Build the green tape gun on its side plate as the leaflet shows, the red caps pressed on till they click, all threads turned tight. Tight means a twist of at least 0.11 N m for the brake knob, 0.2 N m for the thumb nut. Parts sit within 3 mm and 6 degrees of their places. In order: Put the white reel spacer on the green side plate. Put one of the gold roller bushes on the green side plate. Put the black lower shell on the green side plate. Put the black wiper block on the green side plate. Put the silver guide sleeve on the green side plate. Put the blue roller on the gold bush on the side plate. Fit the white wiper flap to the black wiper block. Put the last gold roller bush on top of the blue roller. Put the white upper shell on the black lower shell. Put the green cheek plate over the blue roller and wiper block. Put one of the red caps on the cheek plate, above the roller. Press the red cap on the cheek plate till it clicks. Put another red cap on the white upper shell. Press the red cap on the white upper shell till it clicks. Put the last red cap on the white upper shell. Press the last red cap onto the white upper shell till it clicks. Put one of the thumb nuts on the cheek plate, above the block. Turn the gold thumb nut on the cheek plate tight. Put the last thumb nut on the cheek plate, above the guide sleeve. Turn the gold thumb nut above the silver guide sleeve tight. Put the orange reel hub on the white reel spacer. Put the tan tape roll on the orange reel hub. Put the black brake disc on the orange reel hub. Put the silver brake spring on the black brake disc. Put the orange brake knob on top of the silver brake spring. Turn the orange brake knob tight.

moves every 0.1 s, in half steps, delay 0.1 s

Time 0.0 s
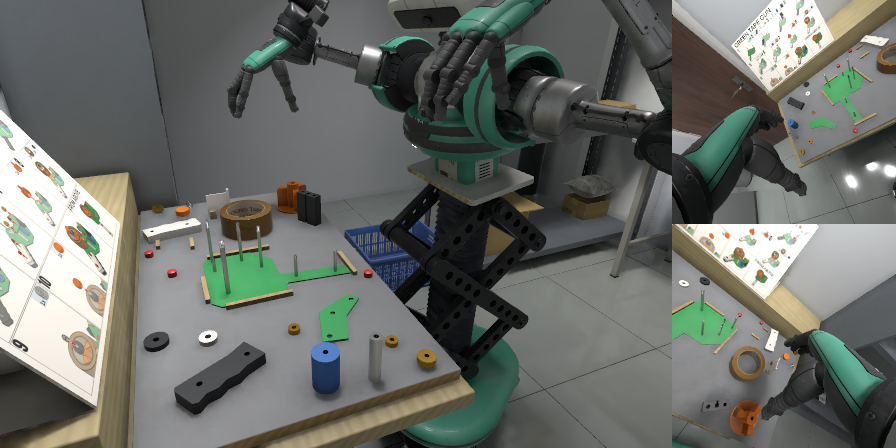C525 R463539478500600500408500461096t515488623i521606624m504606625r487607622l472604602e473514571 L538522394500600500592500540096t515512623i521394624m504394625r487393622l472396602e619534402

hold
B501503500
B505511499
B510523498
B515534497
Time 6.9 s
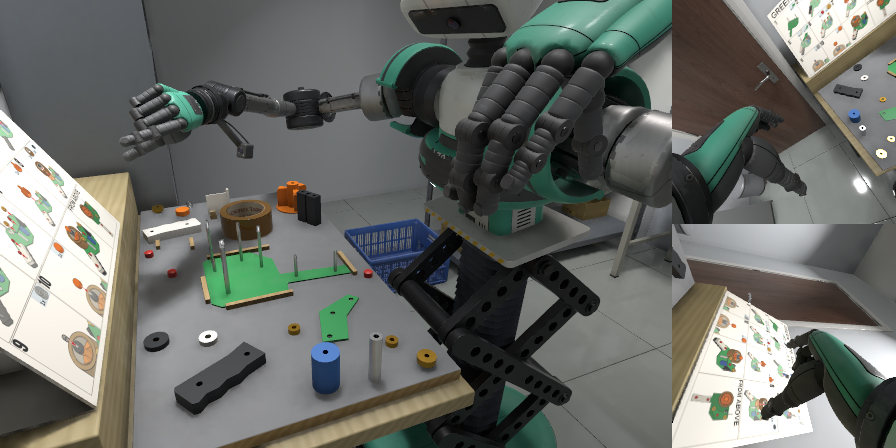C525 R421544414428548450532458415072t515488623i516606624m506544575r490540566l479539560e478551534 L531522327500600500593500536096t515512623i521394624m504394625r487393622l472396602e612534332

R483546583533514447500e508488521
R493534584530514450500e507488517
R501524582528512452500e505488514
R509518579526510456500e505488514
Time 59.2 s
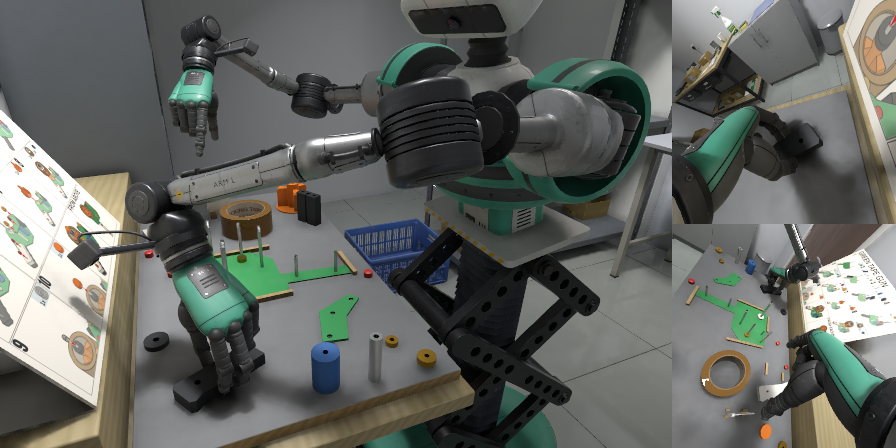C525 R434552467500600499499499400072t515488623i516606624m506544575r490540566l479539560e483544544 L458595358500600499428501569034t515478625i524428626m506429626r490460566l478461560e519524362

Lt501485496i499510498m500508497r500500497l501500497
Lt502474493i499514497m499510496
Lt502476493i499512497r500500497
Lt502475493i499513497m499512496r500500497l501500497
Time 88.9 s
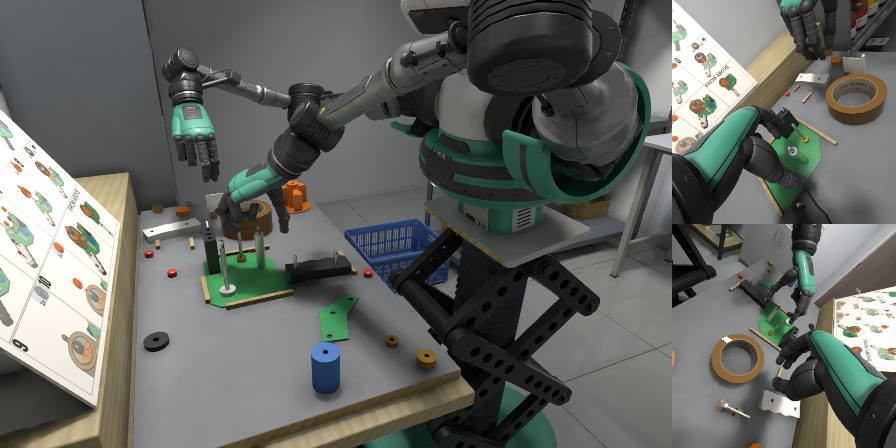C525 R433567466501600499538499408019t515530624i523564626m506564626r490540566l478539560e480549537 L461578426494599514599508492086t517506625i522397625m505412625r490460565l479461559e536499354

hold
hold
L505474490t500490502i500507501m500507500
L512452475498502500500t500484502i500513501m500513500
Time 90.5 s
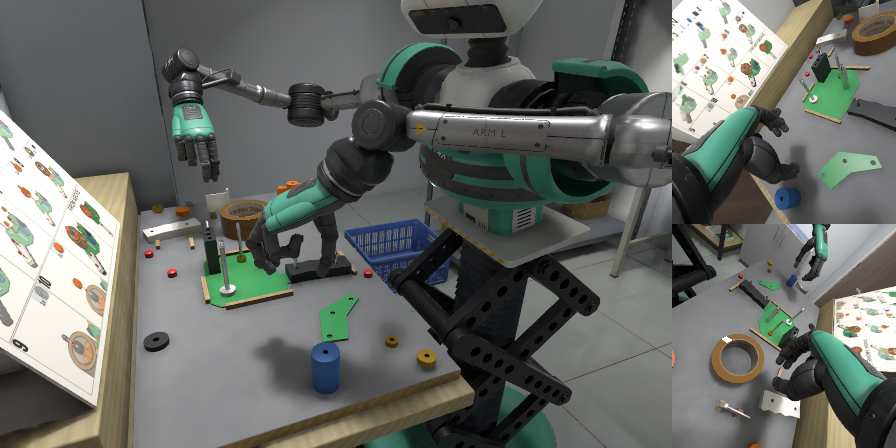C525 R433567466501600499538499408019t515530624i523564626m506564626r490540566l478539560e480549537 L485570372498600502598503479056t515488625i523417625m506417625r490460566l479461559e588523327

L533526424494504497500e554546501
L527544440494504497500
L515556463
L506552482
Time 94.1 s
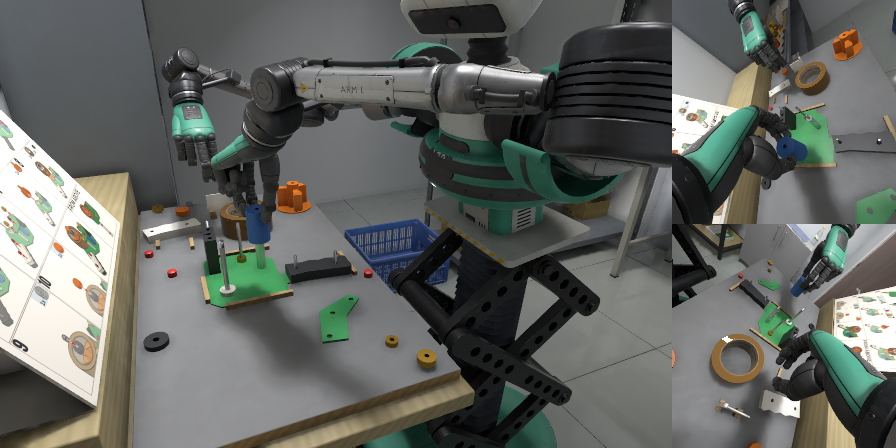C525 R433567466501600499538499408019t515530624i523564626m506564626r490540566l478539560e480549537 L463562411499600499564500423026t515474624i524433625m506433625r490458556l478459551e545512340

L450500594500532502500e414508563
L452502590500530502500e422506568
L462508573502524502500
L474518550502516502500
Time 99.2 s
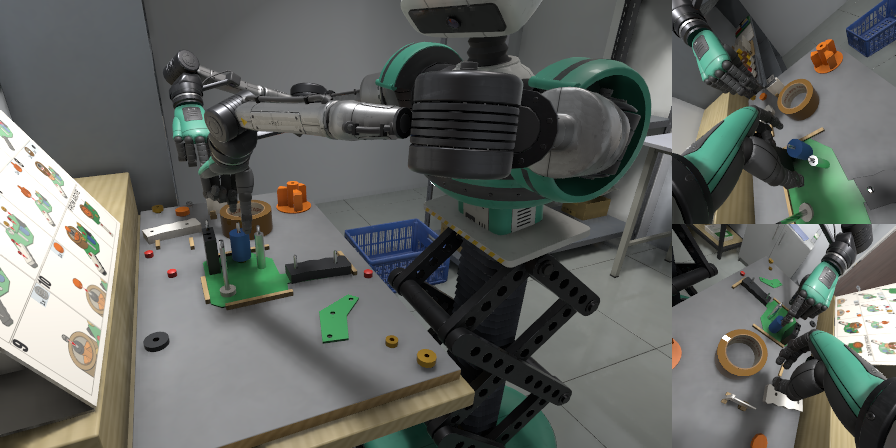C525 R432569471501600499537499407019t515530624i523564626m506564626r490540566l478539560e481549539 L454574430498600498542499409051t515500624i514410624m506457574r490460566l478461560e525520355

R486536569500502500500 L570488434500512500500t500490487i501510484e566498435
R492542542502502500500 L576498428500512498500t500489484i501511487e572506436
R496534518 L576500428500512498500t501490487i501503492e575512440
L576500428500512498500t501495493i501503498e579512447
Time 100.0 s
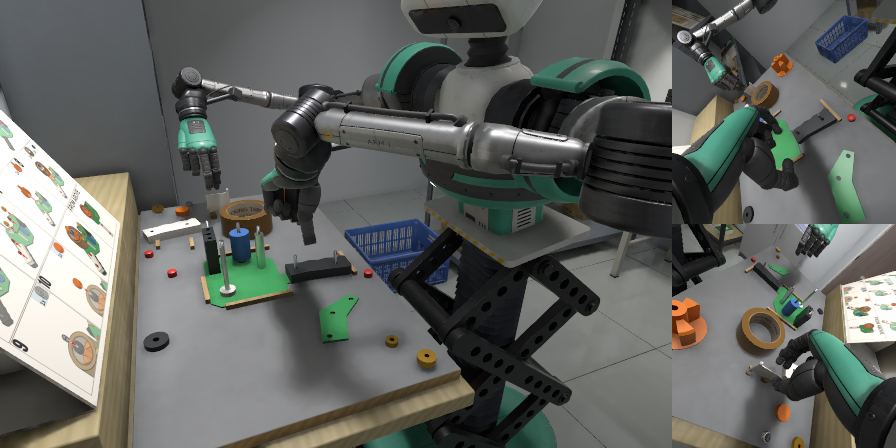C525 R429578483501600500535499406019t515530624i523564626m506564626r490540566l478539560e485550546 L487572400498600499525500403025t516481607i517427607m506457574r490460566l479461559e561523330

L574500428498512498500i499498501m500500501r500500501l500500501e590518478
L576502428500512498500t500501500r500500501
L576508430500512498500
L574520434500512498500
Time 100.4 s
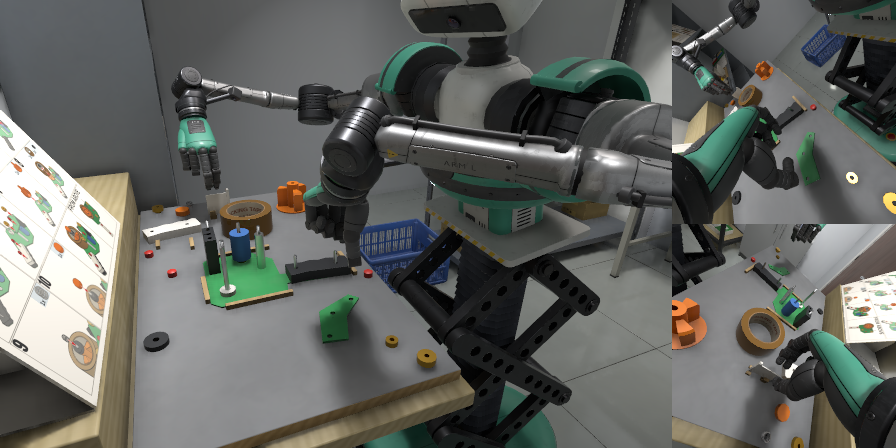C525 R429578483501600500535499406019t515530624i523564626m506564626r490540566l478539560e486550546 L503573385498600499516500401025t516481607i516425608m506457575r490460566l479461560e581528326

L561538443500512498500
L546562454498508498500
L531572470498506498500
L515568485
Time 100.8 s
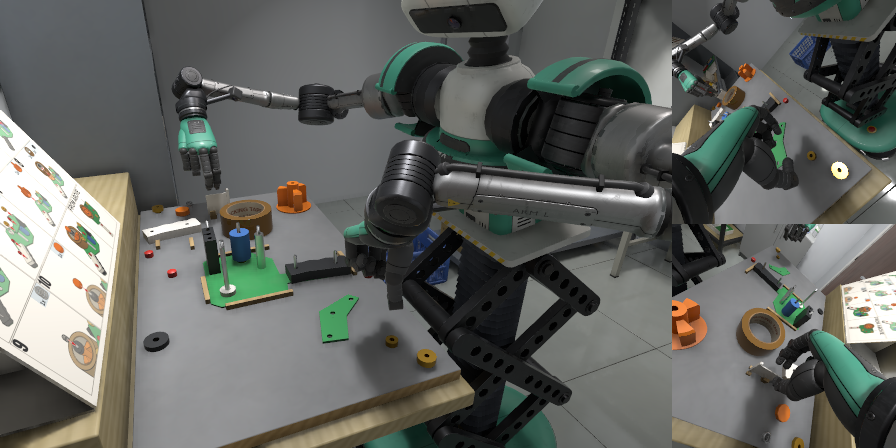C525 R429578483501600500535499406019t515530624i523564626m506564626r490540566l478539560e486550546 L514584375498600499510500401025t516481607i516425608m506457575r490460566l479461560e593533327

L504546494
L502520498
hold
hold
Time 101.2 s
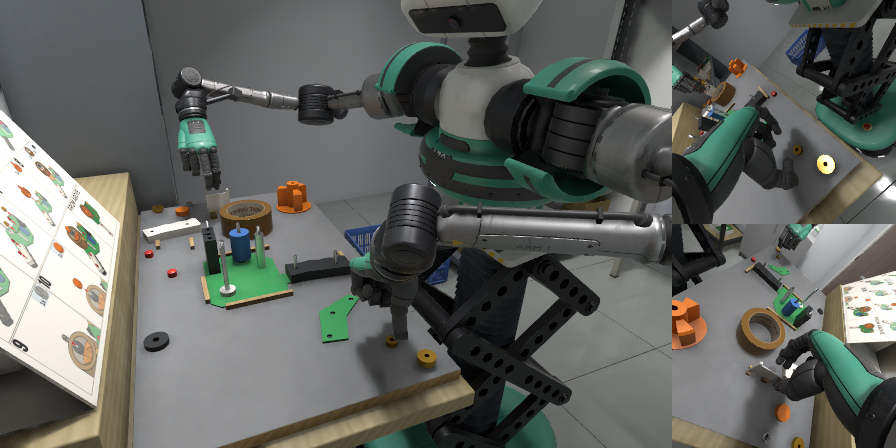C525 R428578483501600500535499406019t515530624i523564626m506564626r490540566l478539560e486550546 L514590374499600499509499400025t516481607i516425608m506457575r490460566l479461560e593534327

R500516500498500500500 L500500500
R502532500
R502538500
R500532500
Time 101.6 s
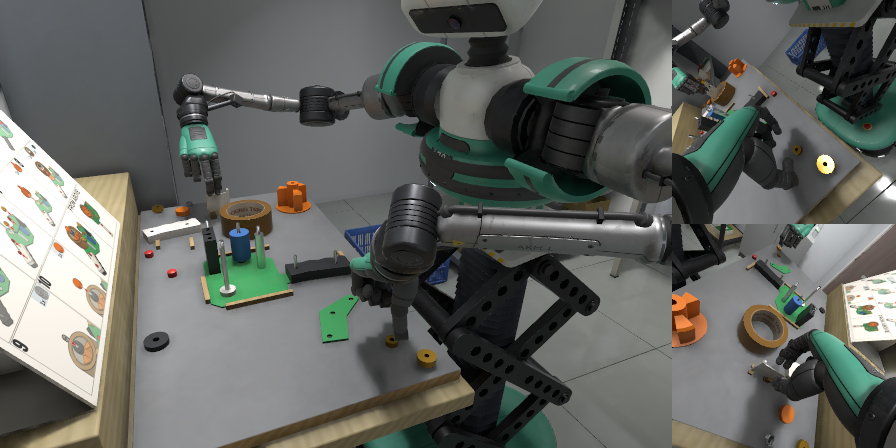C525 R429583483501600499535498406019t515530624i523564626m506564626r490540566l478539560e486551546 L514591374499600499510499400025t516481607i516425608m506457575r490460566l479461560e593534327

R500520500
hold
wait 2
Rt500505500i500494500m500494500
hold
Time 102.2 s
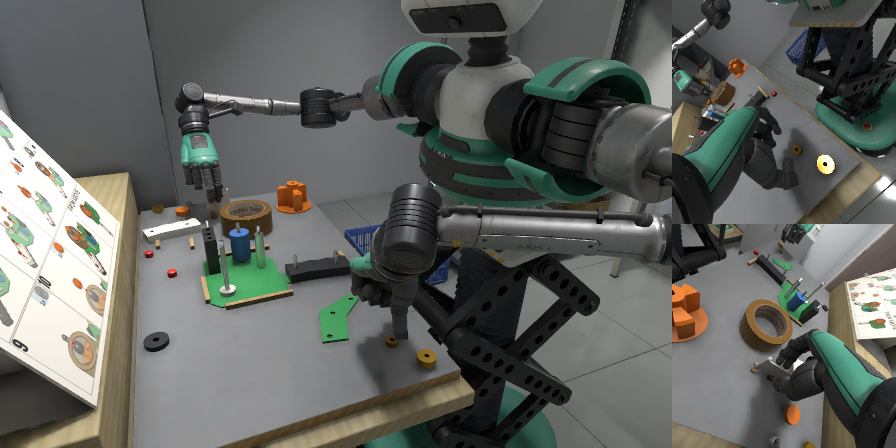C525 R429586483501600499535498406019t515530624i523564626m506564626r490540566l478539560e487553546 L514590374499600499510499400025t516481607i516425608m506457575r490460566l479461560e593534327

Rt500505500i500494500m500494500
Rt500505500i500494500m500494500
Rt500505500i500494500m500494500
Rt500505500i500494500m500494500
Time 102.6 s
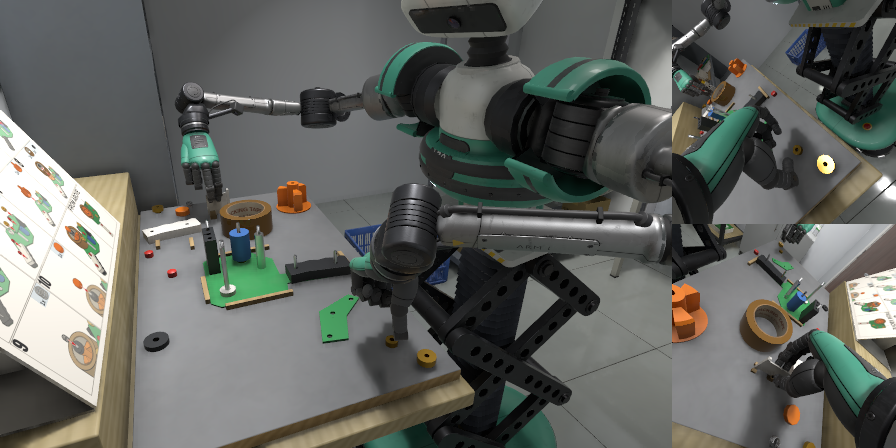C525 R429586483501600499535498406007t515536625i524557626m506557626r490540566l478539560e487553546 L514590374499600499510499400025t516481607i516425608m506457575r490460566l479461560e593534327

Rt500505500m500495500
Rt500503499i500497499m500498499
Rt501508497i499495498m499496497r500500498l501500498
Rt501514495i498493497m499494496r500500497
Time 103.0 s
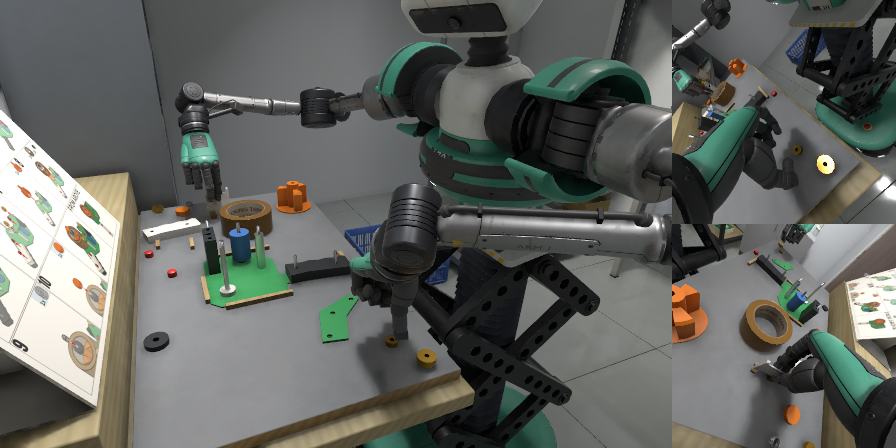C525 R429586483501600499535498406000t515538625i524552626m507553626r490540566l478539560e487553546 L514590374499600499510499400025t516481607i516425608m506457575r490460566l479461560e593534327

R500486500t502515494i498493497m499493496l501500497
R500462500t502515494i498492497m500493496r500500497l501500497
R500432500r500500497
R500410500l501500498e487470493
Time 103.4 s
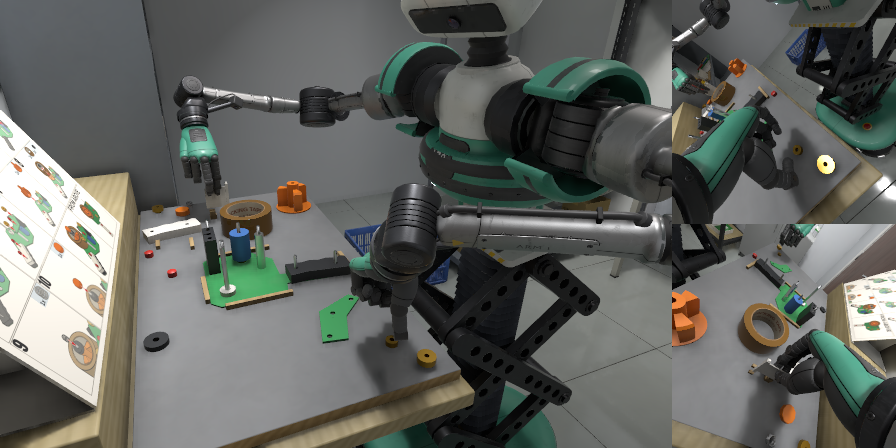C525 R429581483501600499535498406000t515540624i524552626m507552625r490540562l479539556e486552546 L514590374499600499510499400025t516481607i516425608m506457575r490460566l479461560e593534327

R500396500r500500497l500500498e483466489
R500394500e479466482
R501396492r500501497l500500498e476466474
R500396478
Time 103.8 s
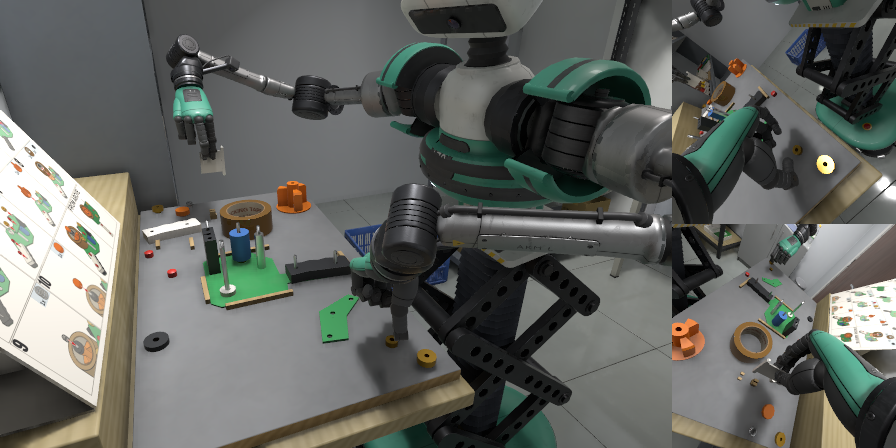C525 R429557482501600499535499406000t515540624i524552626m507552625r490540559l479539554e482543542 L514590374499600499510499400025t516481607i516425608m506457575r490460566l479461560e593534327

R502412454r500501498l500501498
R506434428
R508460408
R507482396r500501499l500501499
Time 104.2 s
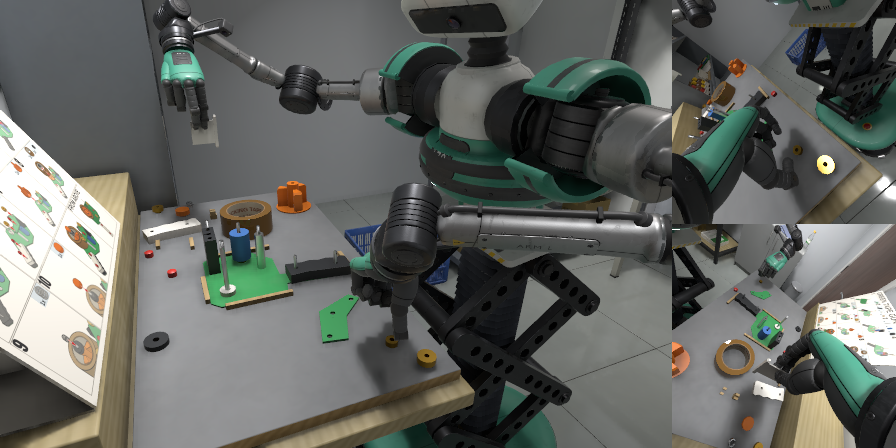C525 R430542469501600499535499406000t515540624i524552626m507552625r490541557l478540552e475538531 L514590374499600499510499400025t516481607i516425608m506457575r490460566l479461560e593534327

R507496392
R509500392e481490440
R509500394t502514495r499501499l500501499
R509504394
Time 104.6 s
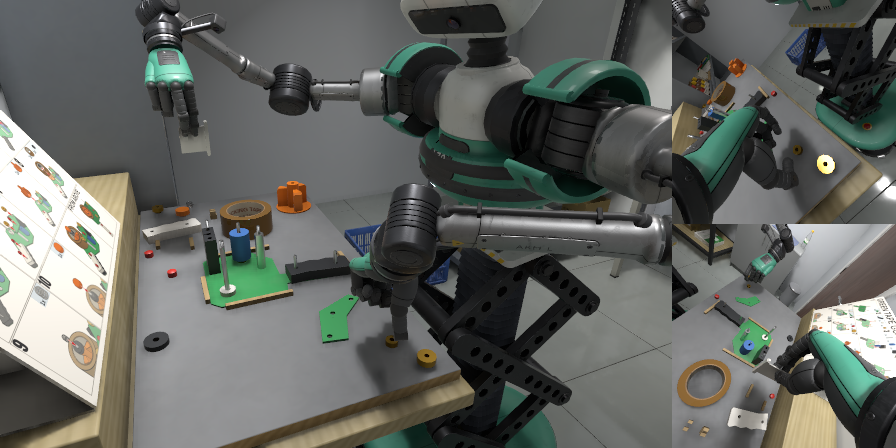C525 R432541446501600500535499406000t515540624i524552626m507552625r490542556l478541551e471536517 L514591374499600499510499400025t516481607i516425608m506457575r490460566l479461560e593534327

R509520400
R508546410
R506572434
R503590462
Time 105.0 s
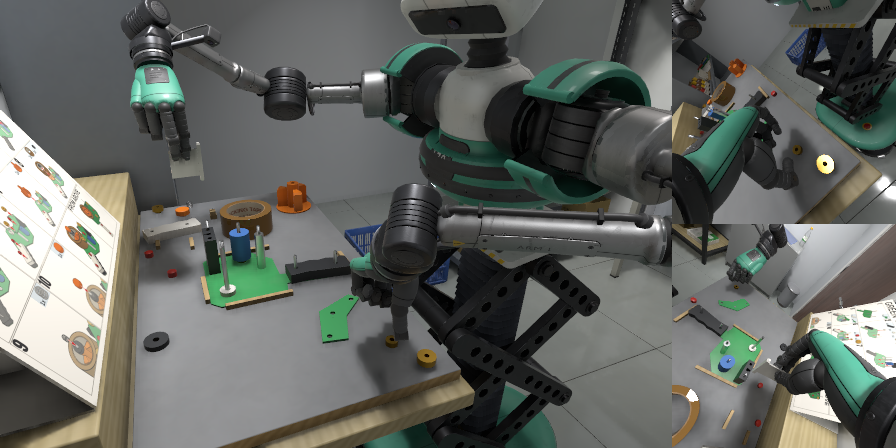C525 R433550427501600500535500406000t515540624i524552626m507552625r490543556l478542551e470539505 L515590374499600499510499400025t516481607i516425608m506457575r490460566l479461560e593534327

R501588484e505542512
R502572496e506532519
R502546500
R500520502500502500500
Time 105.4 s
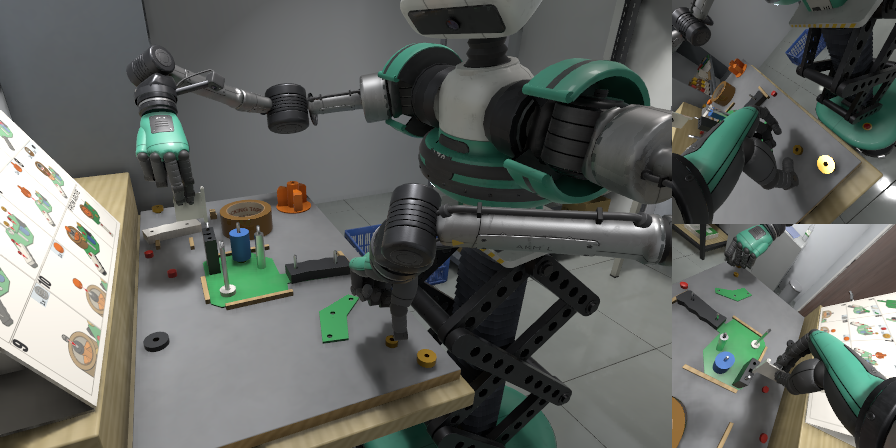C525 R434564424501600499535499406000t515540624i524552626m507552625r489543556l478542551e470545507 L514590374499600499510499400025t516481607i516425608m506457575r490460566l479461560e593534327

hold
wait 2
R502498500
R502502498496502498500
R500510496492506495500
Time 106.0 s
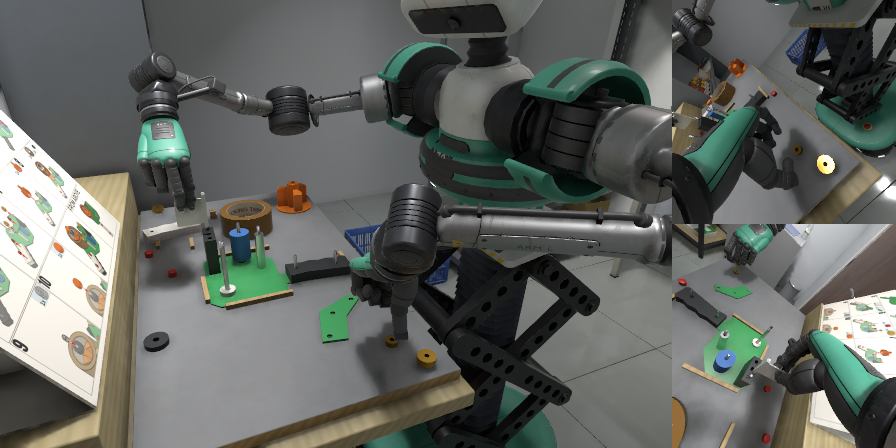C525 R434566424501600499534499406000t515540624i524552626m507552625r489543556l478542551e471547508 L514590374499600499510499400025t516481607i516425608m506457575r490460566l479461560e593534327

R500514498491506493500
R500514500
R500512500
R500512500
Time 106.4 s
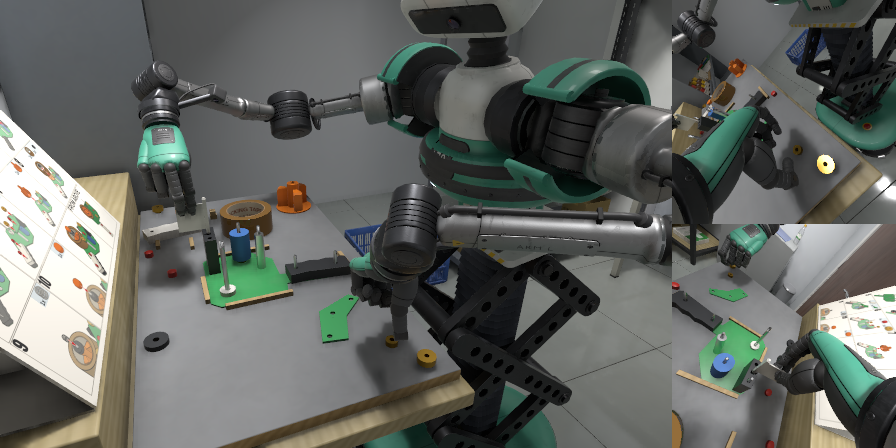C525 R434569424505600494531493405000t515540624i524552626m507552625r489543556l478542551e471549509 L514590374499600499510499400025t516481607i516425608m506457575r490460566l479461560e593534327

R500512500
R500512500
R502520500
R502532500
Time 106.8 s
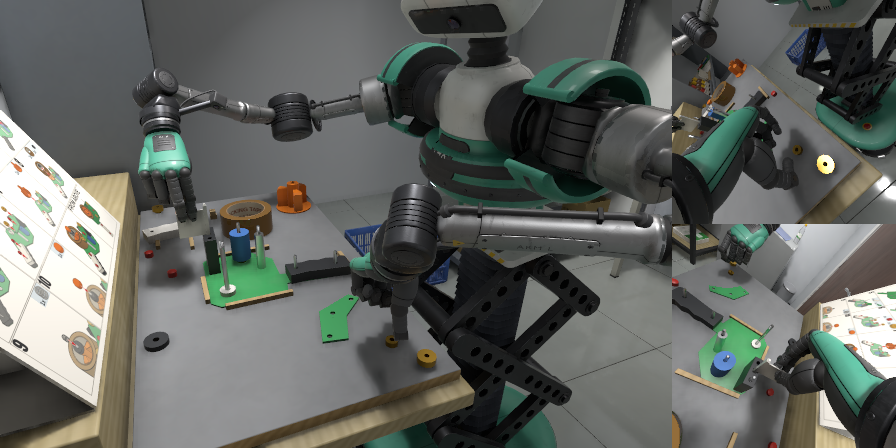C525 R434571424505600494531493405000t515540624i524552626m507552625r489543556l478542551e472551510 L514590374499600499510499400025t516481607i516425608m506457575r490460566l479461560e593534327

R500544500
R500550500
R500548500
R500536500
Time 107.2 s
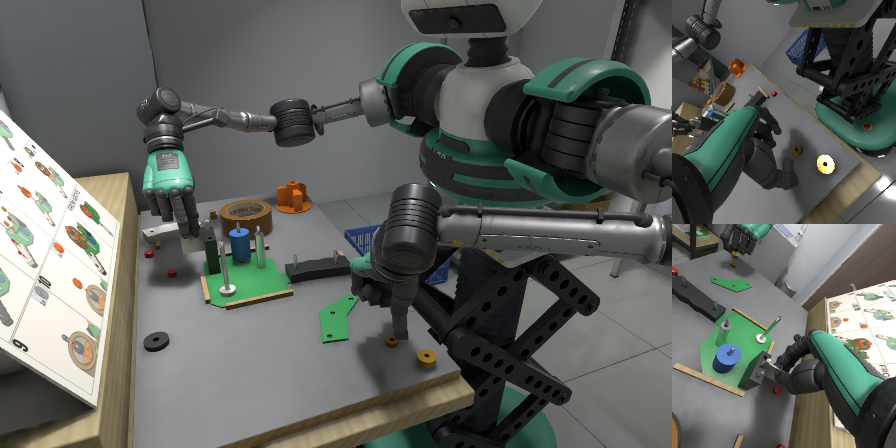C525 R434581424505600494531493405000t515540624i524552626m507552625r489543556l478542551e473556510 L514590374499600499510499400025t516481607i516425608m506457575r490460566l479461560e593534327

R502520500
R502508500
hold
hold
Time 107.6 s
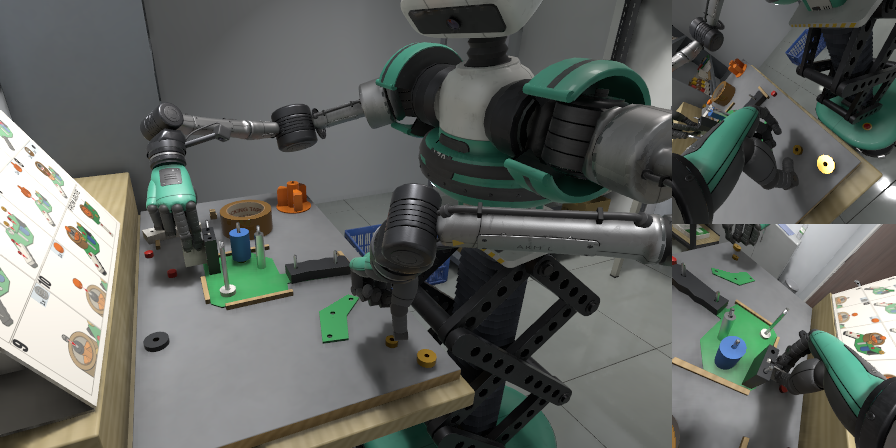C525 R434585424505600494531493405000t515540624i524552626m507552625r489543556l478542551e473557511 L514590374499600499510499400025t516481607i516425608m506457575r490460566l479461560e593534327

hold
R500498500t501507498i499496499m499497499
R500496500t500501500i500499500m500499500
R500494500t500499500i500501500m500501500
R500492500t500499500i500502500m500502500
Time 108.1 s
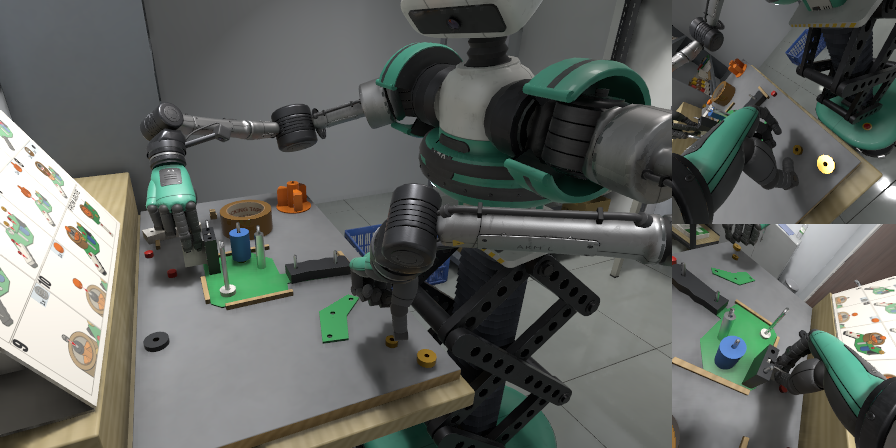C525 R434585423505600494531493405000t515539624i524552626m507553626r489543556l478542551e473557511 L514590374499600499510499400025t516481607i516425608m506457575r490460566l479461560e593534327

R500484500t500498499i500504500m500502499
R500478500t500498500m500503500
R502484500t500495500i500506500m500505500r500500503l501499503
Rt500497500r500499504l500499503
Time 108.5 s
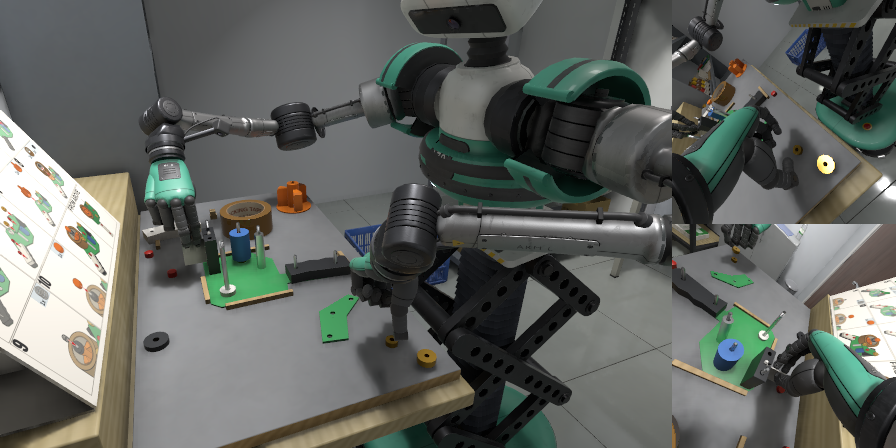C525 R434582423505600494531493405003t515537624i524555626m507555625r489543556l478542551e473556510 L514590374499600499510499400025t516481607i516425608m506457575r490460566l479461560e593534327

Rt500499500i499503499r500498507l501498506
Rl500499504
R498496502t500498500i500502500m499502500r500501504l500500503 L500502500
R493484509500498502500t500492500i500508500m499508500r500500502l500500502 L500514502
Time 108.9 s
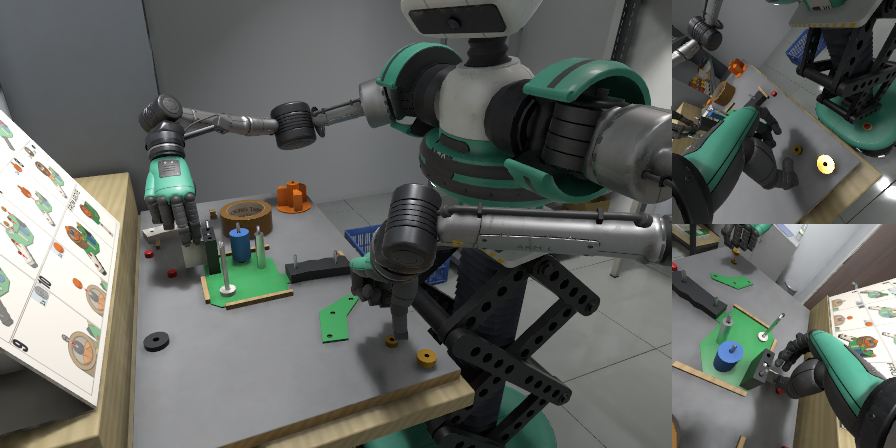C525 R434581423505600494531493405010t515534624i524559625m507559625r490541562l478540556e473555510 L514590374499600499510499400025t516481607i516425608m506457575r490460566l479461560e593534327

R488474521t500487500i500513500m500513500r500500502 L500528502502500500500
R483476535502496504500t500483500i500517500m500517500 L500534502
R476484546502494504500t500482500i500517500m500517500l501500501 L500530502
R469492556499494506500i500512500r500499501e500484526 L500516500
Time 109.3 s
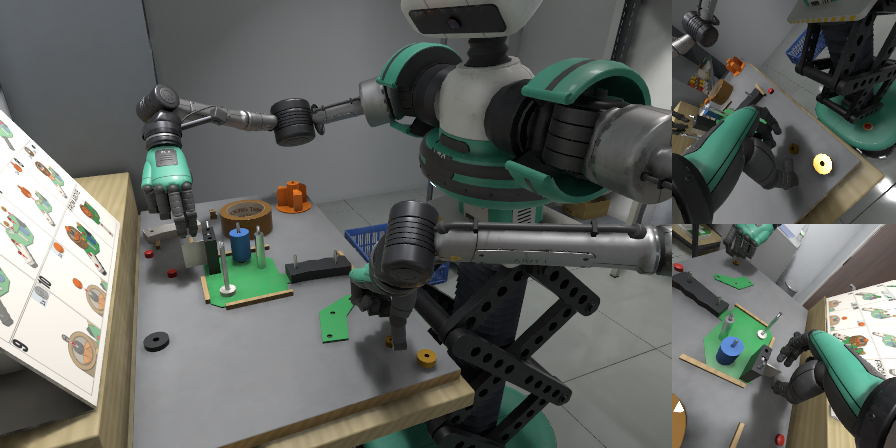C525 R431577429502600495534494406039t515520624i524574625m506575625r490541565l478540558e473553513 L514596374499600500509500400025t516481607i516425608m506457575r490460566l479461560e592535327

R467496561499492506500t500493500 L500504500
R466498565501492508500l500499501
R466502565501492508500
R466502565501492506500
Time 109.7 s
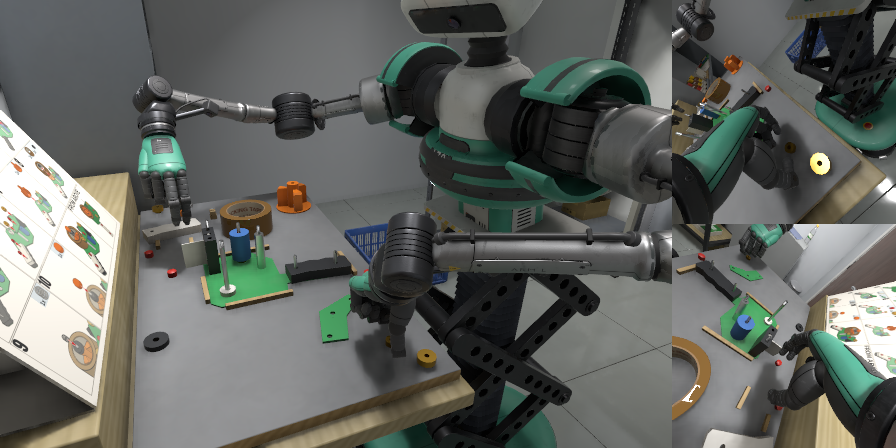C525 R423576442497600495539496408058t515510624i524583625m506583625r490540566l478539559e473551518 L514598374499600500510500400025t516481607i516425608m506457575r490460566l479461560e592535327

R466502563501492506500
R467502561499492506500
R469508556499492506500
R476514548501494506500
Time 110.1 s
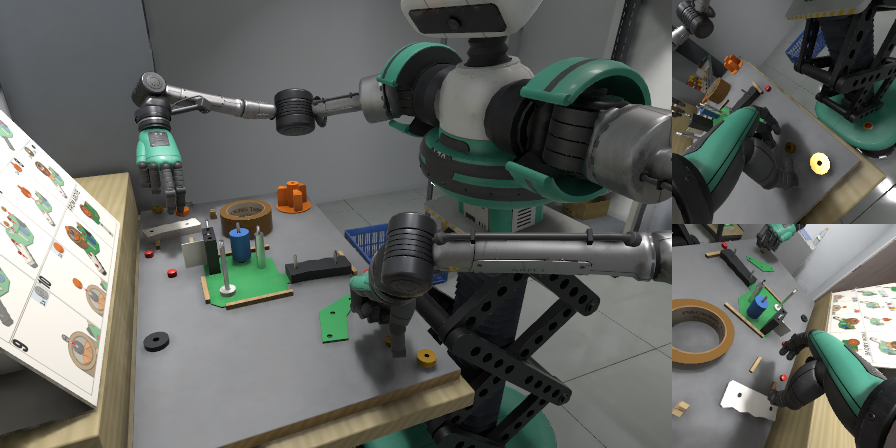C525 R416577455493600494545497411058t515510624i524583625m506583625r490540566l478539560e473549521 L514598374499600500510500400025t516481607i516425608m506457575r490460566l479461560e592535327

R480518540501496506500
R488524527
R493528513
R498520504
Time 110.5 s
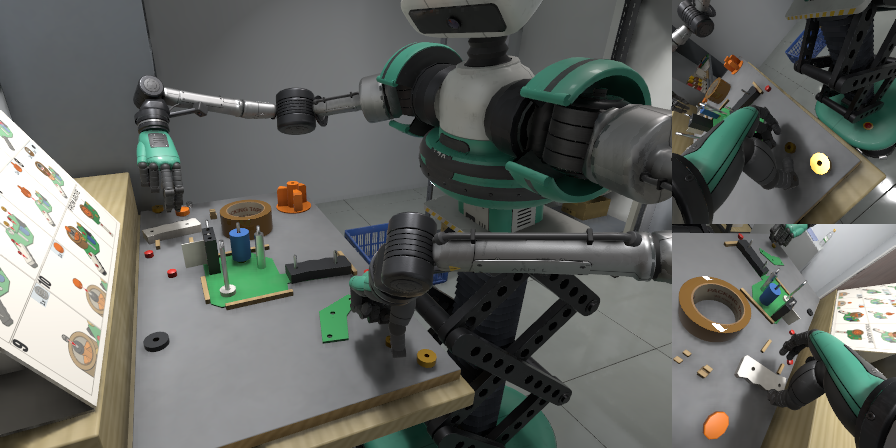C525 R412582463490599494547499412058t515510624i524583625m506583625r490540566l478539560e474550522 L514598374499600500510500400025t516481607i516425608m506457575r490460566l479461560e592535327

hold
hold
hold
hold
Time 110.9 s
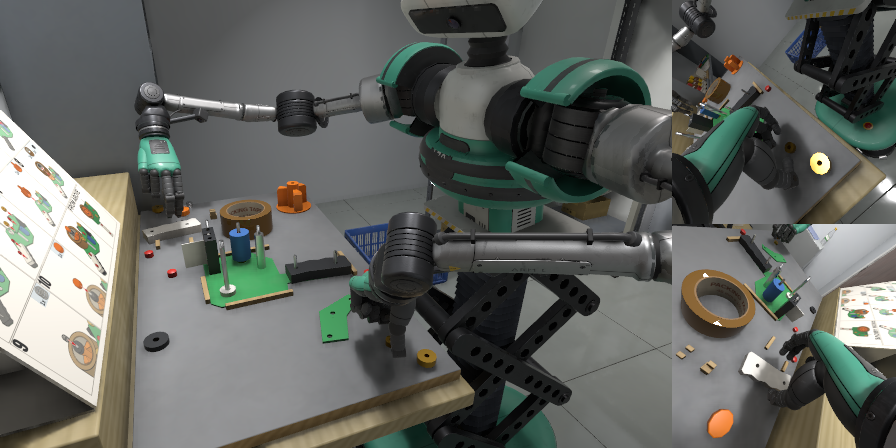C525 R412584463490599494547499412058t515510624i524583625m506583625r490540566l478539560e474551522 L514598374499600500510500400025t516481607i516425608m506457575r490460566l479461560e592535327

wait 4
R500498500 L500510498t501495500i501506500
L500520498t501489500i501511500
L502522498498502498500t501489500i501512500
L502516500i501511500
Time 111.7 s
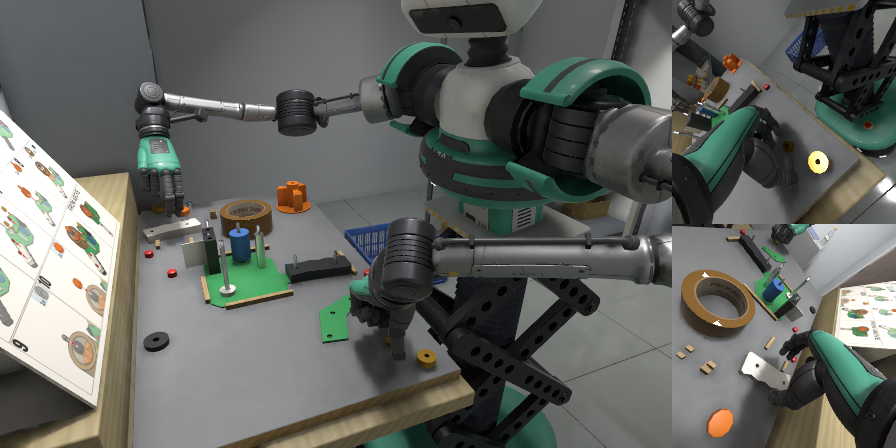C525 R411583463490599494547499412058t515510624i524583625m506583625r490540566l478539560e474551522 L514600374499600500509500400015t517475607i517433608m506457575r490460566l479461560e591536327

L500508500500500500500t501495500i501505500
Lt500496500i500504500
Lt500499500i500501500
Lt499505498i500504498m500500499r500500499l500500499
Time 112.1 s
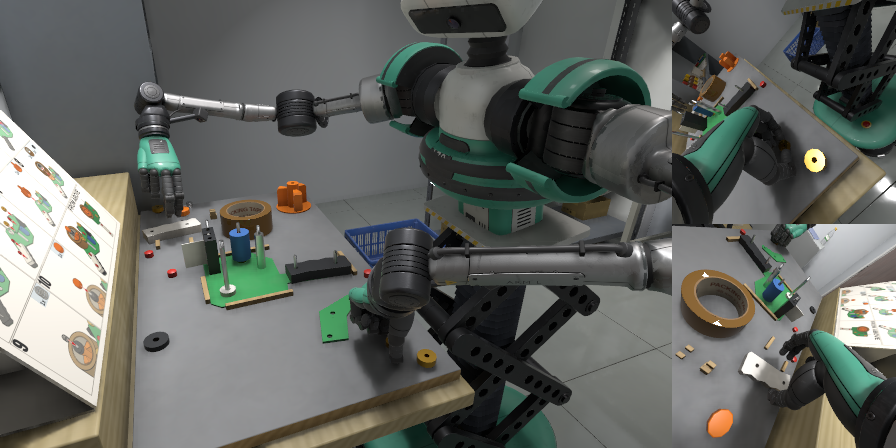C525 R411583463490599494547499412058t515510624i524583625m506583625r490540566l478539560e474551522 L514602374499600500509500400005t518468607i518439608m506457575r490460566l479461560e591536327

Lt500503498i501506497m500500497r500500497l500500497
Lt500500498i501507497l501500497
Li501503499m500500497r500500497
L502496502t501494499i501505499m500500497r500500497l501499497
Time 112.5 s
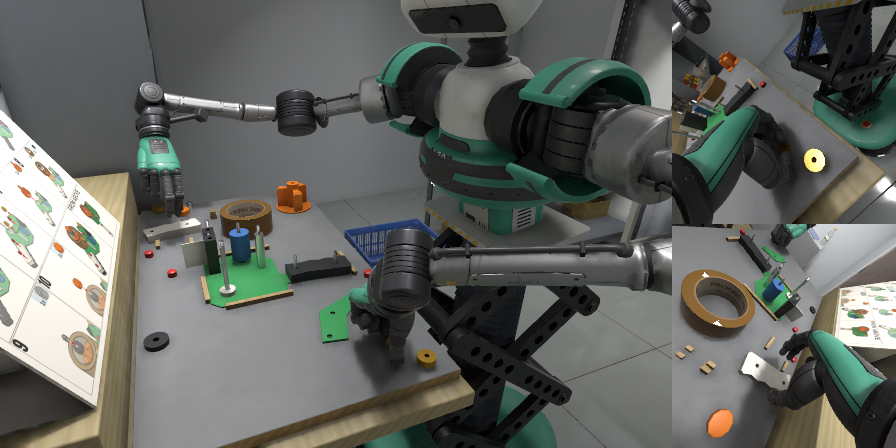C525 R411583463490599494547499412058t515510624i524583625m506583625r490540566l478539560e474551522 L514602374499600500509500400007t517472605i519443607m506457572r490460564l479461558e591536327

L500472502i501506498m500500497
L498442502t500495498m500500497r500500497
L494418505500498500500i501508496m500500497r500500497l500500498
L487408515500496500500m500500497l500500498
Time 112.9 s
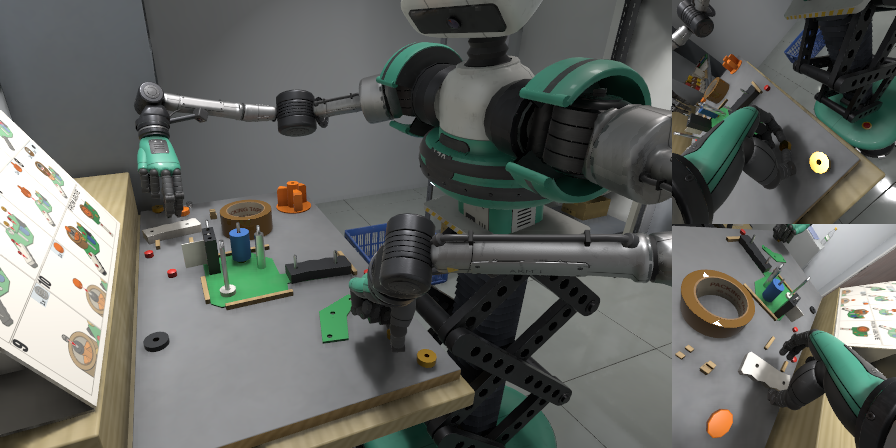C525 R411583463490599494547499412058t515510624i524583625m506583625r490540566l478539560e474551522 L514594374499600500509500400004t518468607i518441609m506457568r490460560l479460555e592534327

L467416533500494500500t499497498m500500497r500499497l500500498e464476495
L445434552500490500500t499498498m500500497l500499498e434470496
L430460564500486500500m500499498e418470499
Re500494502 L424484572500484500500i501507497m500499498r499499499
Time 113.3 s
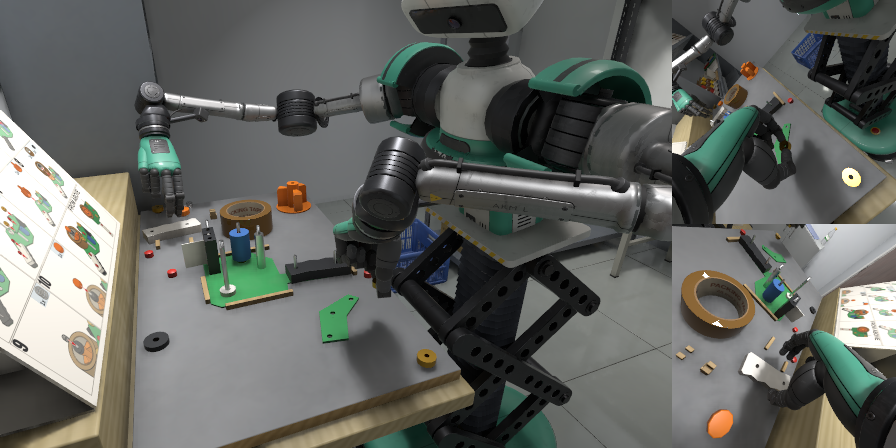C525 R412583463490599494547499412058t515510624i524583625m506583625r490540566l478539560e474551522 L505578383499600499515499401004t518469607i518442609m506457564r491459557l479460552e581529326

L422496572500484500500m500499499l500499499
L419498573502484502500m500499499r499499499
L421500574502484502500r500499499
L419500573500484502500
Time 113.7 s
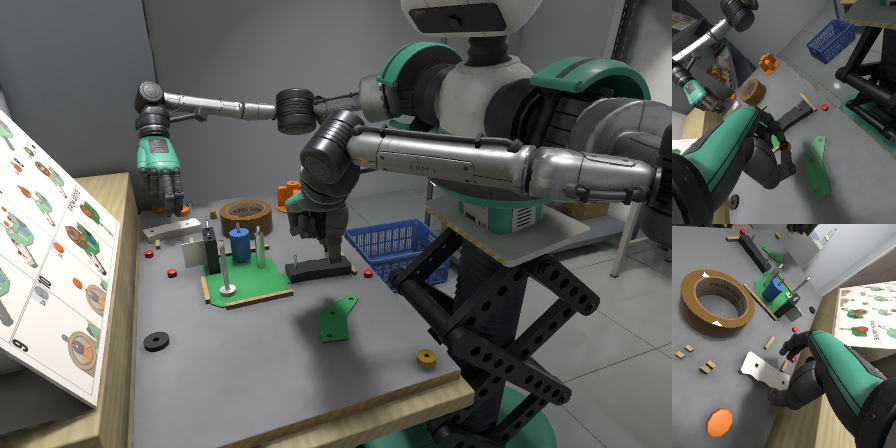C525 R411583463490599494547499412058t515510624i524583625m506583625r490540566l478539560e474550523 L491576396499600499525499403005t518469607i518442609m506455563r490458556l478458551e565525329

R500500500 L419500573500484502500
L419500573502484502500t499499498r500499500e416482545
L421500574502484502500e419482551
L422500572500482504500m500500501l500500501e423486558
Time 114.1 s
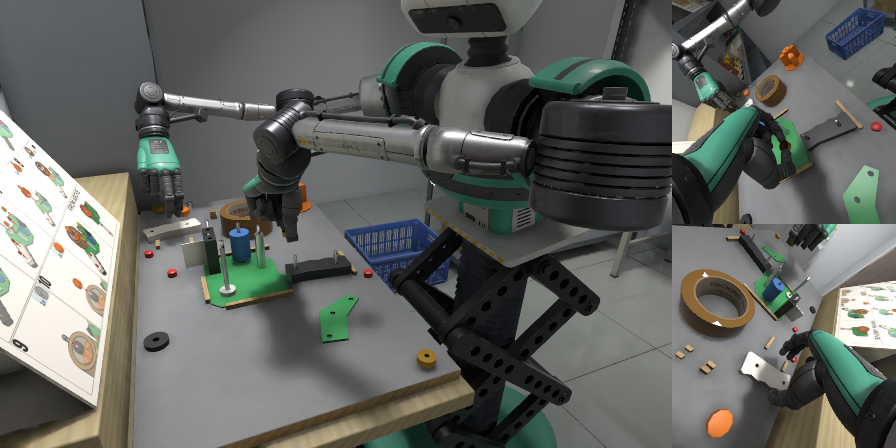C525 R411584463490599494547500412058t515510624i524583625m506583625r490540566l478539560e474550523 L473576412500600499536499407006t518469607i518442609m506455563r490458556l478458551e545522337

L420502571500482504500e426488564
L424502570502484502500t500496498i502507496e432492566
L439512555502488502500e447500556
L457518536500492502500i502508495m500500499l500500499
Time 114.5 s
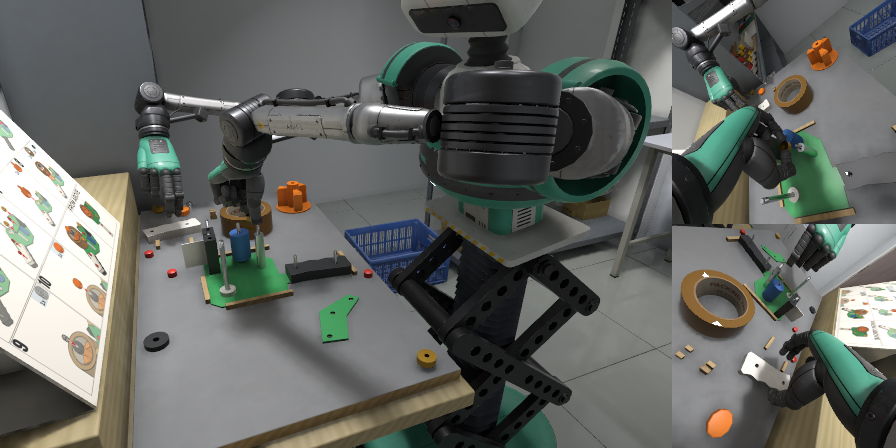C525 R412584463490599494547499412058t515510624i524583625m506583625r490540566l478539560e474550523 L455576429499600499548500412006t518469607i519442609m506455564r490457556l478458552e527519353

L478514518t500498498
L494506505500498502500t499499498i500507496
Ll501500500
Lt499499499m500500501l501500501
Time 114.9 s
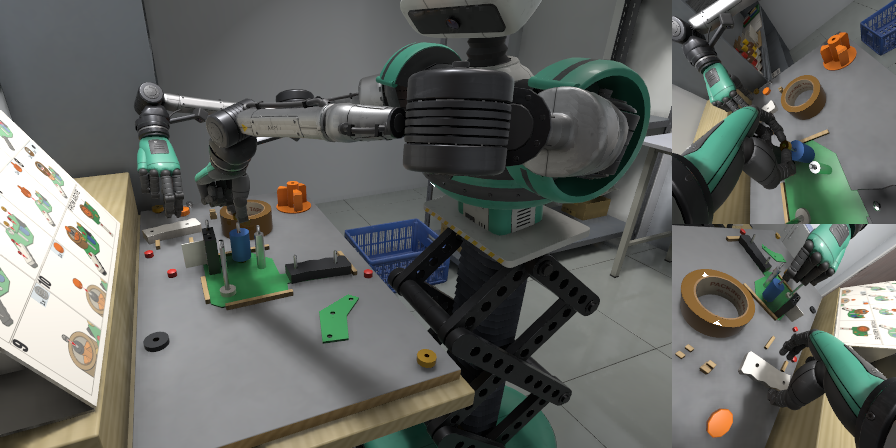C525 R411584463490599494547499412058t515510624i524583625m506583625r490540566l478539560e474550523 L451579432499600499550500414005t518469607i519442609m506455563r490457556l478458551e524520356

L500500500502500502500t499498498
L500506500503500508500t500496498i502508496
L500512498505500512500
L500512498505500508500t500497498i502508495m500500499
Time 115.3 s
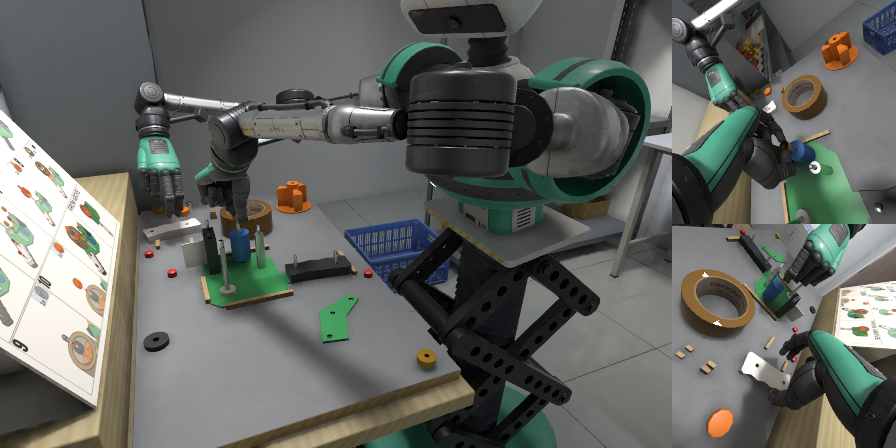C525 R411584463490599494547499412058t515510624i524583625m506583625r490540566l478539560e474550523 L451580433495600500550503414006t518469607i519442609m506455564r490457556l478458551e526520354

L500512500i501508495l500500499
L500514500t499499498
L500518500i501507496
L500518500t499499499i501507496
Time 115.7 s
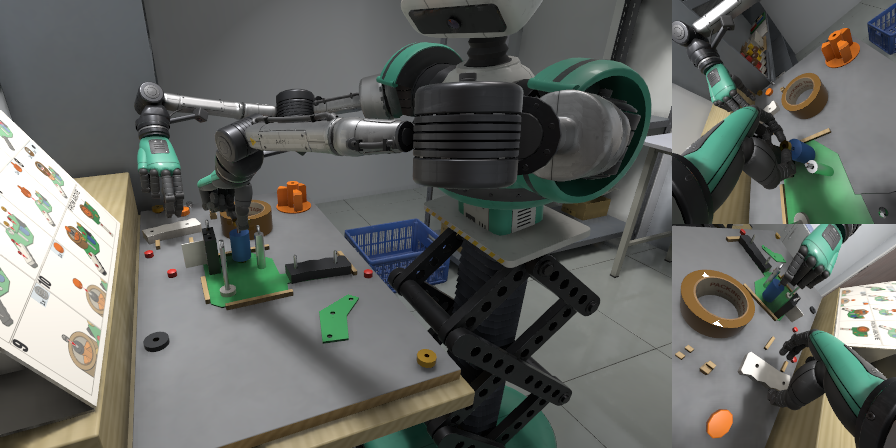C525 R411583463490599494547499412058t515510624i524583625m506583625r490540566l478539560e474550523 L450582432492600502550506414005t518469607i519442609m506455563r490457556l478458551e526522354

L500516498t499497499i501508496l500500501
L500510498t499496498
hold
Lt499497498i502508495l501500500
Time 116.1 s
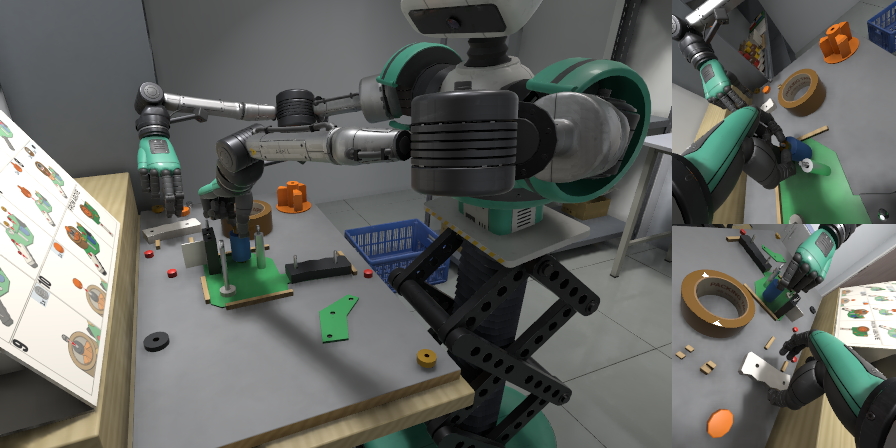C525 R411583463490599494547499412058t515510624i524583625m506583625r490540566l478539560e474550523 L450586432492600502550506414005t518469607i518442609m506455563r490457556l478458551e525524354

Lt499499498
Lt499499500i501506497
L500498500t500500499i500502499l499500500
L500496500t500500501i499499500
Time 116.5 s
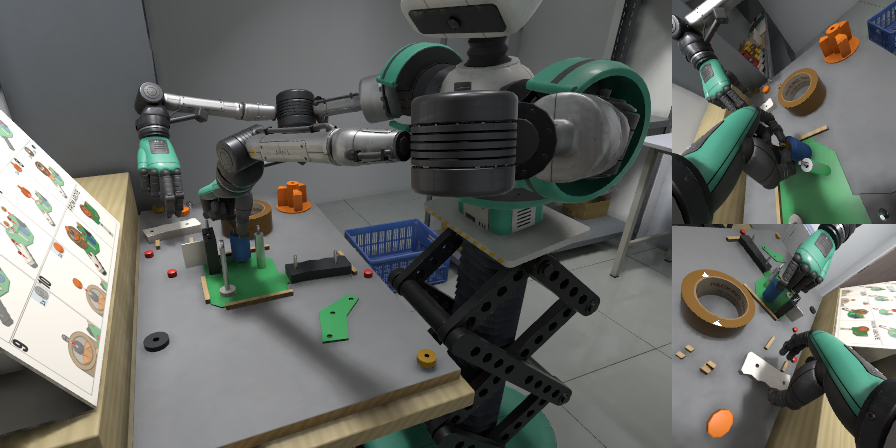C525 R411583463490599494547499412058t515510624i524583625m506583625r490540566l478539560e474550523 L450586432492600502550506414006t518469607i519442609m506455563r490457556l478458551e525524354

L500494500t500501500i500498500
L502492500t500502500i500498500
L502484500t500503501i500498500
L502478500t499506500i499493500m500501502r500501501l501500501
